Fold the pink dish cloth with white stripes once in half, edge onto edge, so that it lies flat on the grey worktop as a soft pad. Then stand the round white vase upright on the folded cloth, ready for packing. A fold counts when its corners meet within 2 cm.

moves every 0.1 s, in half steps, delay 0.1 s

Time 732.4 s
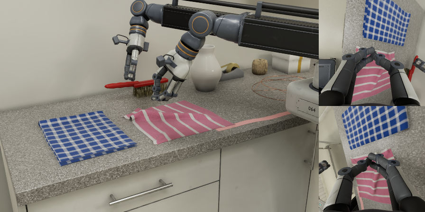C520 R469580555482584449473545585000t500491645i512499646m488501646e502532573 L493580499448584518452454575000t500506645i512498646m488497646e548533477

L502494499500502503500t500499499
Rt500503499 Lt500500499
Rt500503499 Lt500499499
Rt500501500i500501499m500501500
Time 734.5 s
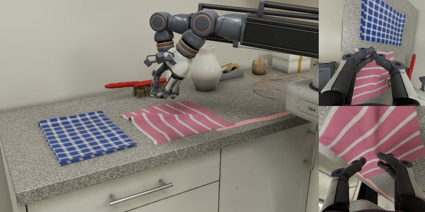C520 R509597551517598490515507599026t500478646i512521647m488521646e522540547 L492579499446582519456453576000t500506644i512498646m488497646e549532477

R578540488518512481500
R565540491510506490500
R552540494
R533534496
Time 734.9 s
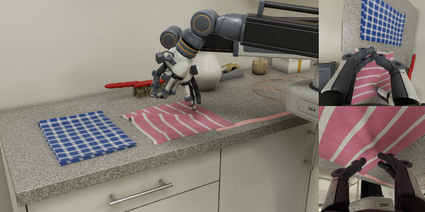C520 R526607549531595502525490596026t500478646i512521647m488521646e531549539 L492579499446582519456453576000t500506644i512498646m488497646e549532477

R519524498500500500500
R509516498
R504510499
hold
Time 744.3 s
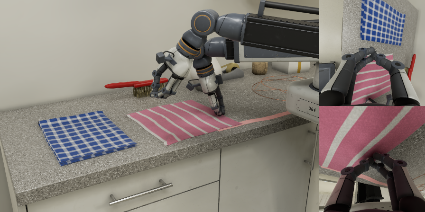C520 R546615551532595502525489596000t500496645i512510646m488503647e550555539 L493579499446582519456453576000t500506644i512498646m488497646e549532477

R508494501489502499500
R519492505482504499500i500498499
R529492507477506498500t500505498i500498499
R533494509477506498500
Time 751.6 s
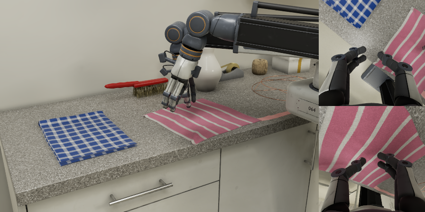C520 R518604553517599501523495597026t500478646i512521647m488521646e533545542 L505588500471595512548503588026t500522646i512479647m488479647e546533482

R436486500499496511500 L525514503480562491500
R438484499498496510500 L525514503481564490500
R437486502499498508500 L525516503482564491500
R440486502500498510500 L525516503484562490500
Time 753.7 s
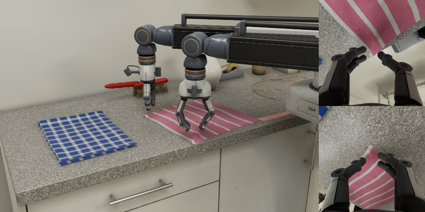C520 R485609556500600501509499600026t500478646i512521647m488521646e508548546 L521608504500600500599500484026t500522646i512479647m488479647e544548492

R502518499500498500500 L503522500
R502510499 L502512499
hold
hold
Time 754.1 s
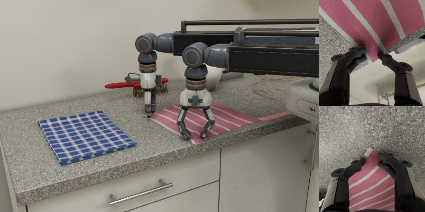C520 R485615556500600500506500600026t500478646i512521647m488521646e509553547 L521615505500600500599500485026t500522646i512479647m488479647e544553492

hold
R502498499 L502500499
R502500499 L502502499
R502502499 L502502499
R502504499 L502504499m500499500
hold
Rt500501500
Rt500505500i500494500m500496500 Lt500495500i500505500m500505500
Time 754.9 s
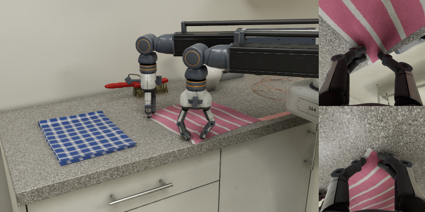C520 R485615556499600500506500600026t500478645i512521647m488521646e509553547 L521615505499600500599501485026t500522645i512479647m488479647e544553492

R505502496 L501502502
R506502495 L498502504t500495500i500505500m500505500
R505502493t500505500i500494499m500496500 L498502504t500495500i500506500m500505500
R505502493i500494500m500496501 L498502504t500495500i500505500m500505500
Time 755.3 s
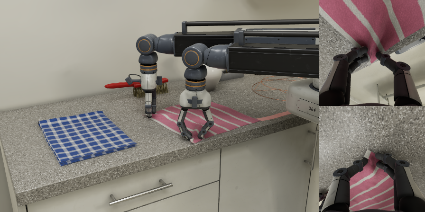C520 R485615555499600500506500600017t500483645i512515647m488517646e509553546 L521615505500600500599501485016t500517645i512484647m488484646e544553493

R506502495t500504501 L498502504i500505500m500505500
R506504495t500504500i500495500m500496500 L498504504t500496500i500505500m500505500
R505504493t500504500i500495500m500496500 L499504506t500496500i500505500m500505500
R505502493t500504500i500494500m500495500 Lt500496500i500505500m500504500
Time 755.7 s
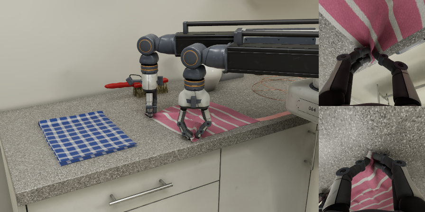C520 R486615554499600500506500600006t500488645i512509647m488513646e510553545 L520615506500600500599501485005t500512645i512489646m488490646e543553494

Rt500504501i500495500 L501502502t500496500i500504500m500504500
Ri500494500m500496501 Lt500496500i500504500m500504500
Rt500504500i500494499m500496500 Li500505500m500504500
R503504500t500501500i500494499m500495500 Lt500498500m500505500
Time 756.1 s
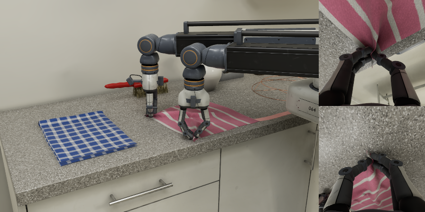C520 R486615554499600500506500600000t500492646i512505648m488508647e510553545 L520615507500600500599501485000t500508645i512493647m488494647e543553494

Rm500494500 Lt500501500i500506500m500506500
Lt500498499i500502499m500502499
Ri500497498 Lt500494498i500505498m500504498
Rt500505498i500494497m500498498 Lt500489496i500507497m500506497
Rt500509496i500492496m500495497 Li500507497
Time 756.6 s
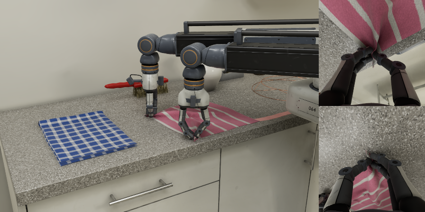C520 R486615554499600500506500600000t500491646i512504648m488504647e511553545 L520615507499600501599501485000t500510646i512495647m488495647e543553494

Rt500510496i500491496 L502504499
R499494498497502500500 L496494498500506503500i500507497m500507497
R492478496492506499500 L485478497499518506500
R483466498488504502500 L473466496500524510500
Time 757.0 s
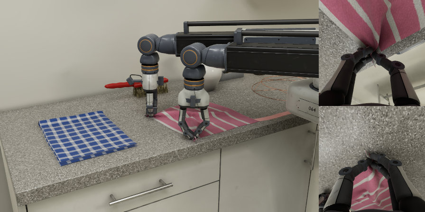C520 R486615554500600499507501600000t500492646i512504648m488504647e510553545 L520615507499600500599501483000t500508646i512495647m488495647e543553494

R477464498487496503500 L468466492501522514500
R480474498490494503500 L475476492502516512500
L489488496
hold
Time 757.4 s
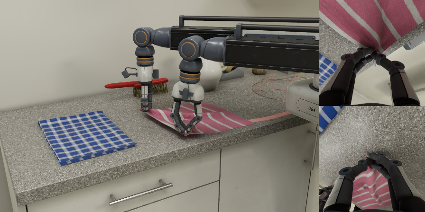C520 R481609553498600491506509599000t500492646i512504648m488504647e506548549 L513609506491600502594509468000t500508646i512495647m488495647e541548492

hold
hold
hold
R492488499494498502500 L491490495501506507500
R480476501487494506500 L477480490501516514500
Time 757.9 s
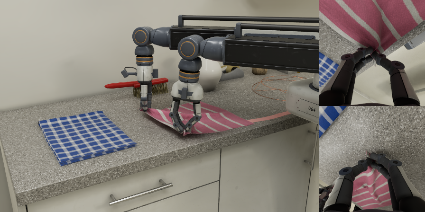C520 R481609553498600490506510599000t500492646i512504648m488504647e506548550 L513608506491600502594509467000t500508646i512495647m488495647e541548492

R471460503479490509500 L466466486501524520500
R467448504474488513500 L457454486500530526500
R471440503473486514500 L460444486500532531500
R477438500474484516500 L466438486501532533500
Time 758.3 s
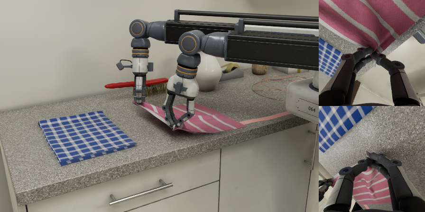C520 R475601553493597476498524597000t500492646i512504648m488504647e503543558 L505602504477597505585522453000t500508646i512495647m488495647e542544489

R482434499475482517500 L473434489500532531500
R486434499477480519500 L478434489497530531500
R490438500478482518500 L484436493496526529500
R494446499481484518500 L489442493496524527500
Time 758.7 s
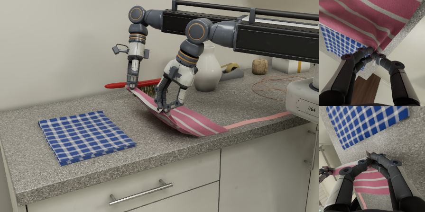C520 R470587553486589457481540590000t500492646i512504648m488504647e501535567 L498588502457589512564540434000t500508646i512495647m488495647e547536483

R494458499486486514500 L492454493496520521500
R497468500490490510500 L496466495499514514500
R499482498 L499482498499506508500
R503492497498498501500
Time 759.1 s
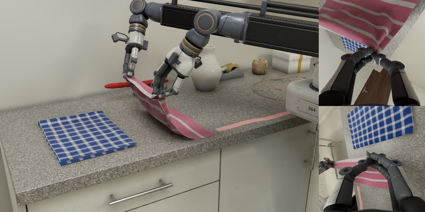C520 R469578553482582446468547582000t500492646i512504648m488504647e502531573 L495578501446582518547547425000t500508646i512495647m488495647e551532479

hold
R502498499
hold
hold
hold
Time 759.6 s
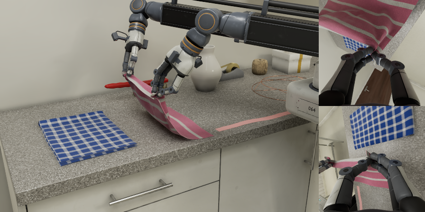C520 R468578553482582445467547582000t500492646i512504648m488504647e501531573 L495578501445581518546547425000t500508646i512495647m488495647e552532479

R502498499
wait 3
R515504506498494507500 L515504503495508504500
R529512513499484514500 L529512510492518509500
R545522523498476523500 L544522519486526514500
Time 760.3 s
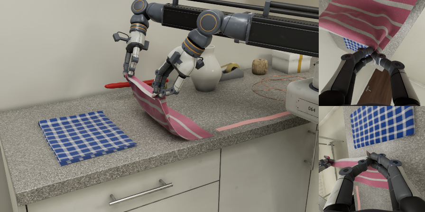C520 R470579554481581444462547580000t500492646i512504648m488504647e503532574 L497579501444581518541546422000t500508646i512495647m488495647e553532479

R553530527497470528500 L554532523481532518500
R555538527497468531500 L557538526478534520500
R553542527498468530500 L556542524477532519500
R550546527500468528500 L550546521478530518500
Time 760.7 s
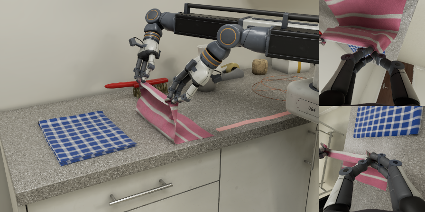C520 R481587559478575438437538568000t500492646i512504648m488504646e513541581 L507587507438575521516538409000t500508646i512495647m488495647e566541481

R547548523500470528500 L548548521478530518500
R542546520500474526500 L544546519479526515500
R537542517502478522500 L538540515482522512500
R529532513501482517500 L527532511486516509500
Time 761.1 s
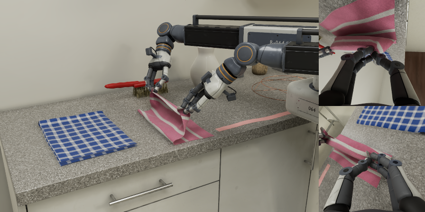C520 R490597564477571433418523552000t500492646i512504648m488501645e523552588 L517597511433571522492523403000t500508646i512495647m488495647e578552484

R519522508500488513500 L521522506491512505500
R509510505501494507500 L513512503495506504500
L506502501498502501500
R502496499
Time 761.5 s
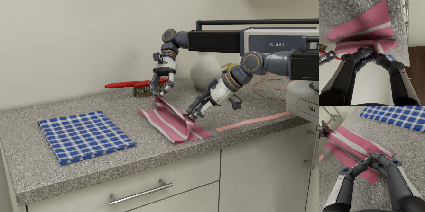C520 R494602566477569431412516546000t500492646i512504648m488501645e527558591 L520602513432569523484516403000t500508646i512495647m488495647e583557484

R500496497502500499500
hold
R502496499
hold
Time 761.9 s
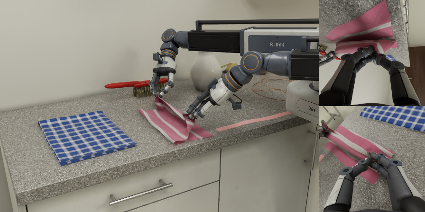C520 R494602566477570432412516546000t500493646i512504648m488501645e527558590 L520602513432570523484516403000t500508646i512495647m488495647e583557485

hold
R502496499
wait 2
R489484493499502498500 L489484493503498500500
R475470485498506494500 L474472487504494499500
R461458477499508493500 L464460481507492497500
R453452474501510492500 L456454474508490494500
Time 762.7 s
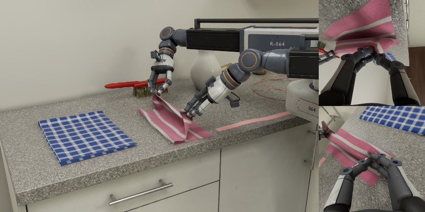C520 R491599564477569432414518547000t500493646i512504648m488501645e524555589 L518599512432570523486518403000t500508646i512495647m488495647e580555484

R445452470501512489500 L452452472509488492500
R442456470500512487500 L450456473511488494500
R446474472498512488500 L454468475509488495500
R456492474498510491500 L462480479507490497500
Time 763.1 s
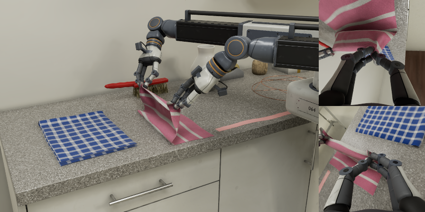C520 R479589559478572434420525554000t500493646i512504648m488501645e513546584 L507590507434572522495525403000t500508646i512495647m488495647e570547481

R480504488499502498500 L484496490503496500500
R506512501501496504500 L508508501497504503500
R534520516502490512500 L535520515491512505500
R551530525500486516500 L552532522488514507500
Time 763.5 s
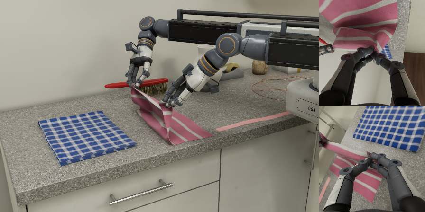C520 R474590556478572434422527556000t500493646i512504648m488501645e508547582 L503589505434572522498527404000t500508646i512495647m488495647e566546479

R557544526501484517500 L556542524486516511500
R554552526501484517500 L551550525486516511500
R549548522500486516500 L545548520486516509500
R541538518501488514500 L537542517489514506500
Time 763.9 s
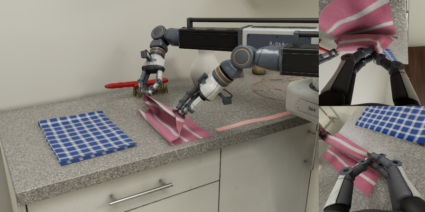C520 R485600561477569432413517547000t500493646i512504648m488501645e519556587 L513598510431569522485517403000t500508646i512495647m488495647e577554483

R531526513502490512500 L529530513491510505500
R519518508502492506500 L519518508493506503500
R511508504 L510508502
L504502499
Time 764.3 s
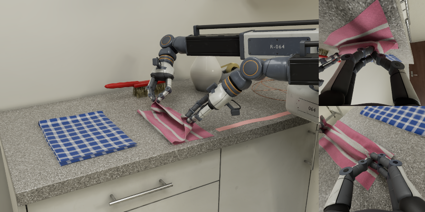C520 R492607565477568430409509540000t500493646i512504648m488501645e525563590 L519605513430568523477509403000t500508646i512495647m488495647e583561485

R502496499
hold
L502496499
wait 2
L502496499
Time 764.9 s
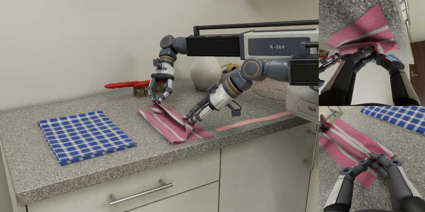C520 R492607565477568431409509539000t500493646i512504648m488501645e525563590 L520605513430568523477509403000t500508646i512495647m488495647e583561485

hold
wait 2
R495476497499504498500 L494480492504498499500
R485454494499508493500 L484460487509494495500
R473438486500514484500 L472442481514486491500
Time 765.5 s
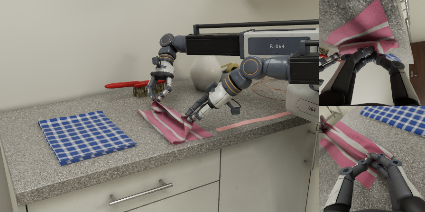C520 R491604565476568431410511541000t500493646i512504648m488501645e525562590 L519603512431568523478511403000t500508646i512495647m488495647e583560484

R464428481501520479500 L458434477517480486500
R457426476500524474500 L451432475520476484500
R455430472500526474500 L449434472520474484500
R452444472500526474500 L449446472520474484500
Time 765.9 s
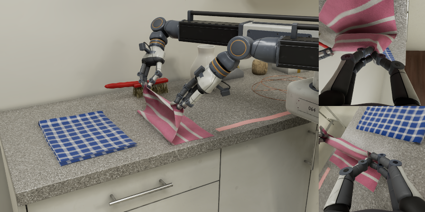C520 R482590560478572434420525555000t500493646i512504648m488501645e518548586 L509589508435572522496526403000t500508646i512495647m488495647e573548482

R450460471500526474500 L449462472520474484500
R449484472501524476500 L449484472517474486500
R452506472502522480500 L451504475516478487500
R461524477503520485500 L460518479512482490500
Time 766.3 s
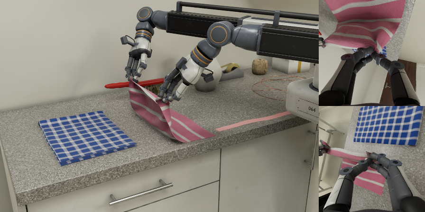C520 R471584555480577439438538568000t500493646i512504648m488501645e506539579 L498584502439577520518538409000t500508646i512495647m488495647e559539479

R471534483501516489500 L472524484509484492500
R481530487500512490500 L486522489506488495500
R489520493499508493500 L495518494506492498500
R497510497 L500508497
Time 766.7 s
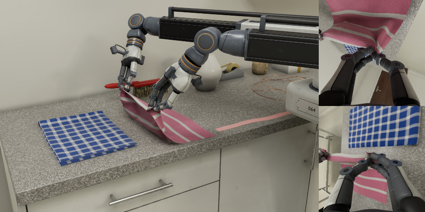C520 R465591551481579442449543575000t500493646i512504648m488501645e499543574 L492589499442579519529542414000t500508646i512495647m488495647e551542477

L502500499
L502498499500500500500
hold
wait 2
R508492504498496504500 L511492504497504503500
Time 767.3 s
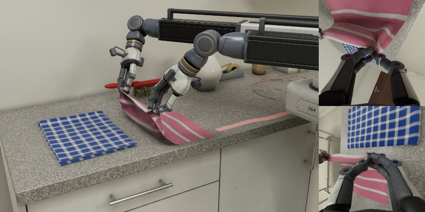C520 R464592551481579442450543575000t500493646i512504648m488501645e499545574 L492590499442579520530543415000t500508646i512495647m488495647e551543477

R516488510498492510500 L522490508495508507500
R527488514499486514500 L535490515490514510500
R537490517498482517500 L545494520487520513500
R545500520496478521500 L550502524484522515500
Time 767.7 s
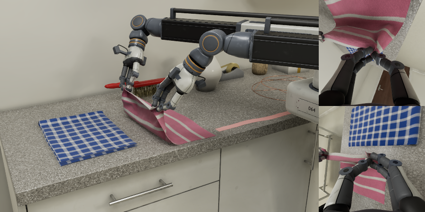C520 R467590553479577440443541571000t500493646i512504648m488501645e502544577 L496589501440577520523541412000t500508646i512495647m488495647e556543478

R550512524498476523500 L554512526483522517500
R551522525499476524500 L553522524481524515500
R549528525499478524500 L552528522483524514500
R541530518499480521500 L544530519484520513500
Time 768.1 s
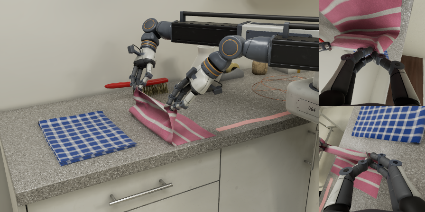C520 R477593558478572435426531559000t500493646i512504648m488501645e512549583 L507592506434572521503531405000t500508646i512495647m488495647e569548481

R533526515501482517500 L535530515485516510500
R523520510502488512500 L523522510489512506500
R514512504501492507500 L514512504494508502500
R507504502503496503500 L508504501
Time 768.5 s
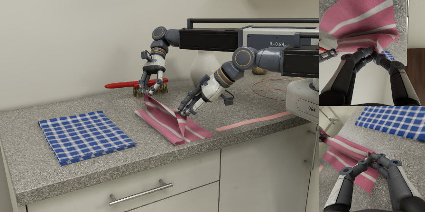C520 R484599562477569432415520549000t500493646i512504648m488501645e519556587 L514598510432570522489520403000t500508646i512495647m488495647e577554483

hold
L502498499500500500500
hold
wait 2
R492476496499506496500 L491480495503496497500
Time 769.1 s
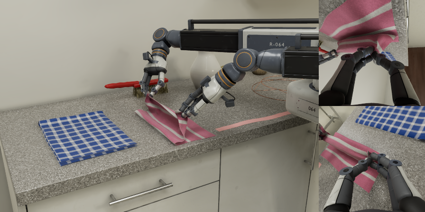C520 R485600562477570432414519548000t500493646i512504648m488501645e519557588 L515599511432570523487519403000t500508646i512495647m488495647e578555483

R479456494498512488500 L478462489508490494500
R469442487502516483500 L465448482512484490500
R461440480502518480500 L455446477516480487500
R453452474502522477500 L447454473519478485500
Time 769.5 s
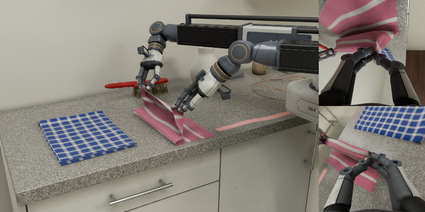C520 R481593561477571434420525554000t500493646i512504648m488501645e515549586 L510592509434572522495524403000t500508646i512495647m488495647e573549482

R448472470501526476500 L445470470519476485500
R449496472501526476500 L445492470519474485500
R453514474501524479500 L450510473517474486500
R462524479502518483500 L462520479512480490500
